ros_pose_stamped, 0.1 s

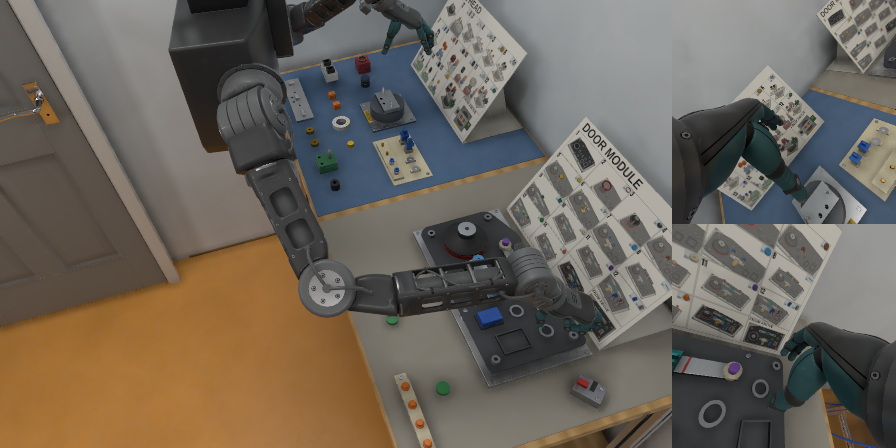R 593 -526 94, -1 2 -100, 98 -19 -1, 68, tips 15 5 125, 24 88 126, 6 88 125, -10 40 66. L 417 252 254, 0 -1 -100, -98 20 0, 96, tips 15 12 123, 21 -106 124, 4 -106 125, -13 -107 122. Base. Camera 161 -1026 1097, 0 64 -77, 99 -10 -8
right_pose: {position: {x: 0.5931, y: -0.5255, z: 0.0937}, orientation: {x: -0.771, y: -0.637, z: -0.003, w: 0.009}}
right_gripper: {position: 0.0679}
right_thumb: {thumb_x: 0.0153, thumb_y: 0.0055, thumb_z: 0.1246}
right_index: {index_x: 0.0235, index_y: 0.0885, index_z: 0.1258}
right_middle: {middle_x: 0.0063, middle_y: 0.0882, middle_z: 0.1254}
right_ring: {ring_x: -0.0099, ring_y: 0.0403, ring_z: 0.0656}
left_pose: {position: {x: 0.4171, y: 0.2517, z: 0.2540}, orientation: {x: 0.633, y: -0.774, z: 0.003, w: 0.000}}
left_gripper: {position: 0.0960}
left_thumb: {thumb_x: 0.0150, thumb_y: 0.0121, thumb_z: 0.1231}
left_index: {index_x: 0.0210, index_y: -0.1057, index_z: 0.1242}
left_middle: {middle_x: 0.0040, middle_y: -0.1063, middle_z: 0.1253}
left_ring: {ring_x: -0.0125, ring_y: -0.1068, ring_z: 0.1216}
base: {forward: 0.0000, left: 0.0000, turn_left: 0.000}

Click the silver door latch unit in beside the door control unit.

right_pose: {position: {x: 0.6028, y: -0.5587, z: 0.0837}, orientation: {x: -0.821, y: -0.571, z: 0.000, w: 0.006}}
right_gripper: {position: 0.0677}
right_thumb: {thumb_x: 0.0154, thumb_y: 0.0057, thumb_z: 0.1246}
right_index: {index_x: 0.0235, index_y: 0.0887, index_z: 0.1258}
right_middle: {middle_x: 0.0062, middle_y: 0.0883, middle_z: 0.1254}
right_ring: {ring_x: -0.0099, ring_y: 0.0406, ring_z: 0.0649}
left_pose: {position: {x: 0.4173, y: 0.2517, z: 0.2541}, orientation: {x: 0.633, y: -0.774, z: 0.003, w: 0.000}}
base: {forward: -0.0002, left: 0.0000, turn_left: 0.000}
